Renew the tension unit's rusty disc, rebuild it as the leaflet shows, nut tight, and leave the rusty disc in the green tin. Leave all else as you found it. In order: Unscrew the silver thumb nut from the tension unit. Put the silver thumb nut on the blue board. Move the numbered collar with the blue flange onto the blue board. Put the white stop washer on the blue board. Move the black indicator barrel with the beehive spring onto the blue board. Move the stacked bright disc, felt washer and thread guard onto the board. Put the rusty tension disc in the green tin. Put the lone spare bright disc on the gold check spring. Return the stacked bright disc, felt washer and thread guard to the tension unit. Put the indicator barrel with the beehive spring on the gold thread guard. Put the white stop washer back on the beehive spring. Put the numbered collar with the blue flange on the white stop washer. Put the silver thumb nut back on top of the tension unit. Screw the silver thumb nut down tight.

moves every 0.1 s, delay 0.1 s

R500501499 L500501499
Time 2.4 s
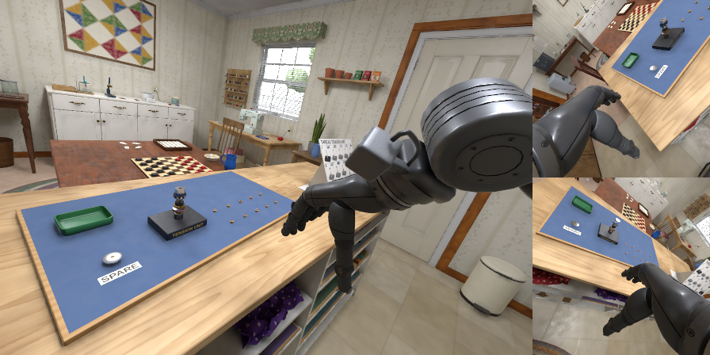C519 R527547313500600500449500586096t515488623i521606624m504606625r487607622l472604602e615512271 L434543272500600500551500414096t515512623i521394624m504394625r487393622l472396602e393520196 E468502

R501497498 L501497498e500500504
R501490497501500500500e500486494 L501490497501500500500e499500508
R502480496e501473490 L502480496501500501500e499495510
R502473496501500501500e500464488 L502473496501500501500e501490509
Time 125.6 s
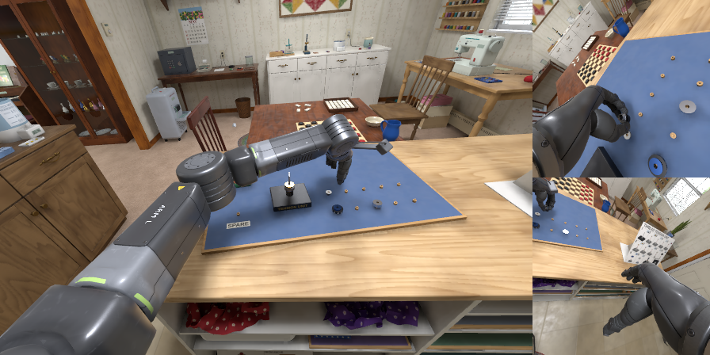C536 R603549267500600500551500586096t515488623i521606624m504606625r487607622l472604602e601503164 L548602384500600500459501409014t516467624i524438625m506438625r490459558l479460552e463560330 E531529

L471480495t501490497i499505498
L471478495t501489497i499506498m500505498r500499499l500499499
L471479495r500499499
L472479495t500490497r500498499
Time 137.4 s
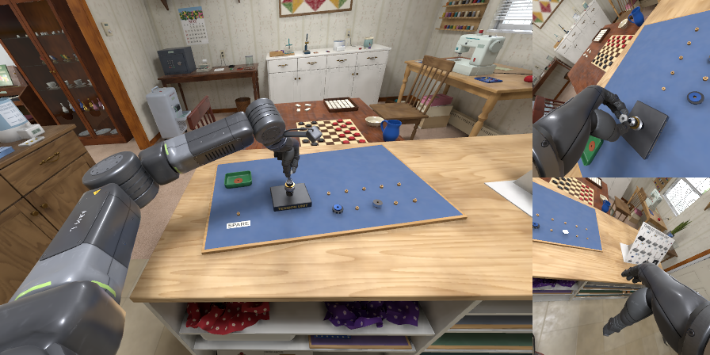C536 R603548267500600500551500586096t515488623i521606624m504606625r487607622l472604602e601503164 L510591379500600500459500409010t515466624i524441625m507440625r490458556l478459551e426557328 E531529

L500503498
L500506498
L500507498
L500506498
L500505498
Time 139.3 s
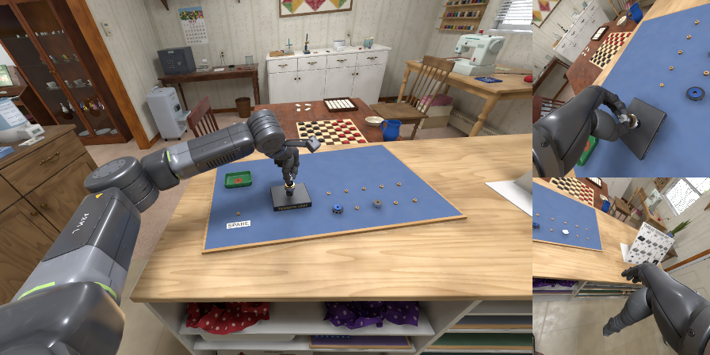C536 R603548267500600500551500586096t515488623i521606624m504606625r487607622l472604602e601504164 L510597380500600500460500408010t515466624i524441625m506439625r490458556l478459551e426560328 E531529

Lt500501500
Lt500502500i500498500m500498500
Lt500502500i500497500m500497500
Lt500505500i500494500m500495500r500501501l500501501
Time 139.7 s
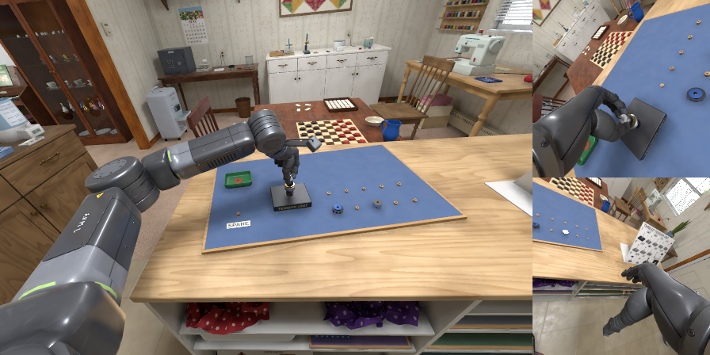C536 R603548267500600500551500586096t515488623i521606624m504606625r487607622l472604602e601503164 L510597379500600500460500408015t515468624i524439625m506437625r490458556l478459551e426560328 E531529

Lt500505500r500501504l500501504
Ll500501503
Lr500501507l501501506
L500496498e503496501
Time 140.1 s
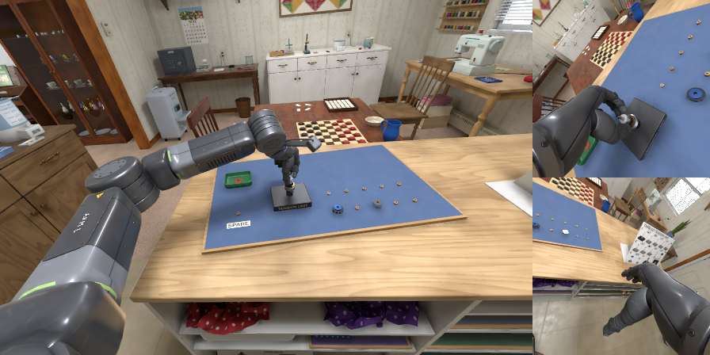C536 R603548267500600500551500586096t515488623i521606624m504606625r487607622l472604602e601503164 L510597379500600500460500408024t515473624i524433625m506433625r490459560l478460555e426560328 E531529

L500487498r500501504l501501504
L502475498t500501500i500499500r500500502
L506466496
L517470490t500502500i500498500m500498500
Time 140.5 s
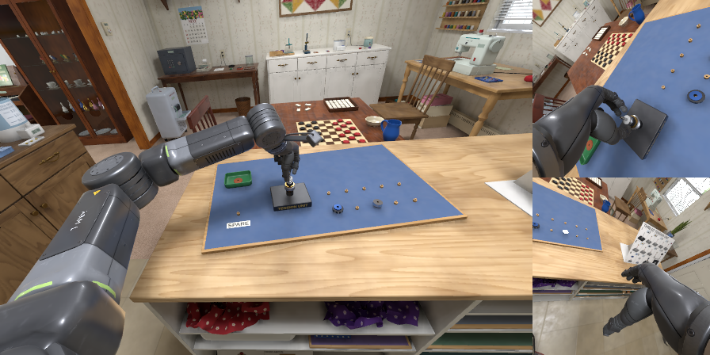C536 R603548267500600500551500586096t515488623i521606624m504606625r487607622l472604602e601503164 L511591379500600500460500408025t515473624i524433625m506433625r490460565l479461559e427556328 E531529

L532483483
L542503478t500503500i500498500m500497500
L543519478e535505506
L539531479t501503500i500498500m500498500e533510505
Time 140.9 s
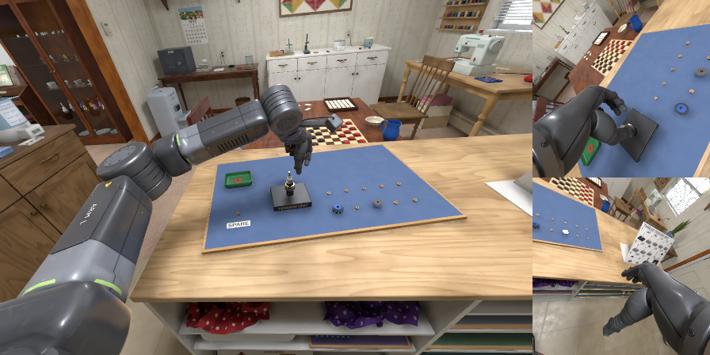C536 R603548267500600500551500586096t515488623i521606624m504606625r487607622l472604602e601503164 L523586373500600500460500408030t514476624i524431625m506430625r490460566l479461559e438555331 E531529

L536537481500501500500e530514503
L534539482t500502500i500497500m500498500e530518502
L533538483e530518500
L528534484t500502500m500498500e528517500
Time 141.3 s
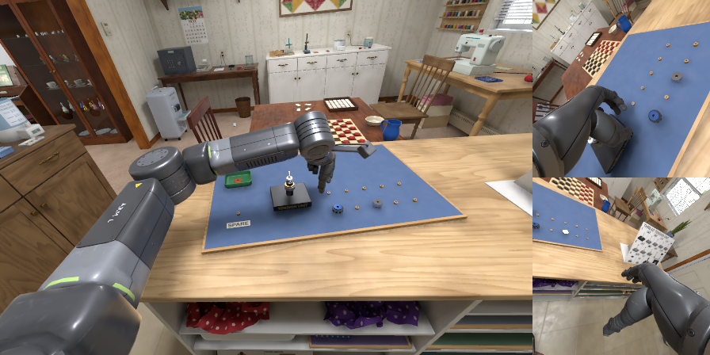C536 R603548267500600500551500586096t515488623i521606624m504606625r487607622l472604602e601503164 L537600367500600500459500409035t515478624i524428625m506428625r490460566l479461559e449560331 E531529

L521526487e521513499
L513517492t500501500
hold
hold
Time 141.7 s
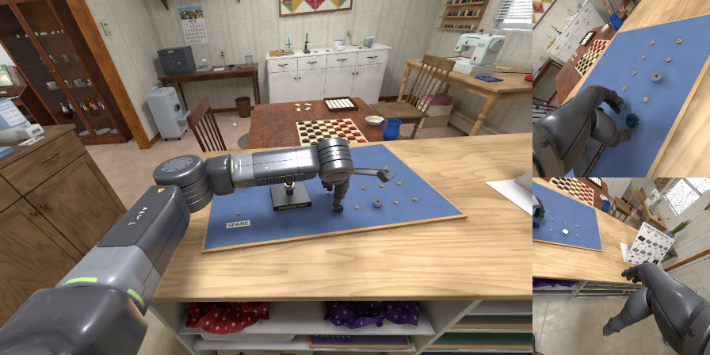C536 R603548267500600500551500586096t515488623i521606624m504606625r487607622l472604602e601503164 L544609363500600500459500409038t515480624i524427625m506427625r490460566l479461559e455564331 E531529

hold
L500500498
L500501498
L500506498
L500512498
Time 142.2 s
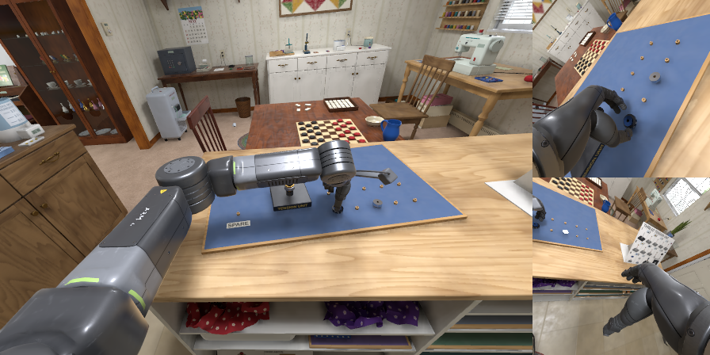C536 R603548267500600500551500586096t515488623i521606624m504606625r487607622l472604602e601503164 L545609363500600500459500409038t515480624i524427625m506427625r490460566l479461559e455564331 E531529

L500517498
L500516498t500497500i500502500m500502500
L500512498t500495500i500505500m500505500
L500505499t500495500
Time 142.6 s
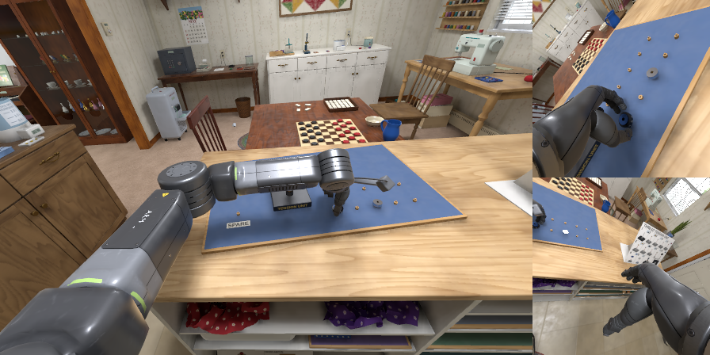C536 R603548267500600500551500586096t515488623i521606624m504606625r487607622l472604602e601503164 L544615363500600500460500409035t515478624i524428625m506428625r490460566l479461559e455567331 E531529

Lt500496500i500505500m500505500
Lt500496500i500505500m500505500
Lt500496500
L500501498t500497499i499500499m500501499
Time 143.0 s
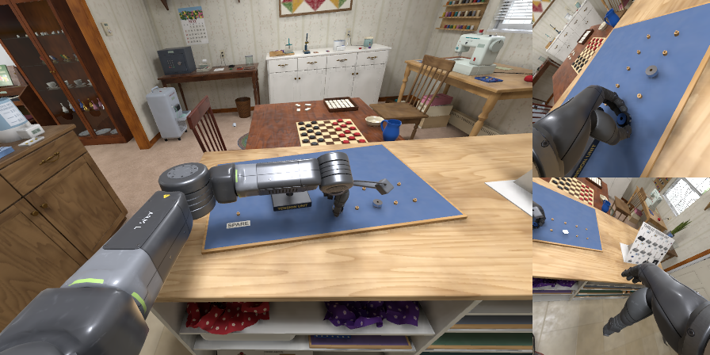C536 R603548267500600500551500586096t515488623i521606624m504606625r487607622l472604602e601503164 L545616363500600500459500409026t515474625i524434625m506433626r490460566l479461559e455567331 E531529

Lt500492498i499501499m500502499r500500498l500499498
Lt501489497i499503499m500504498r500500497l501500497
L500499498i499505499l501500497
L500492498i499506499m500506498r500500497l501500497
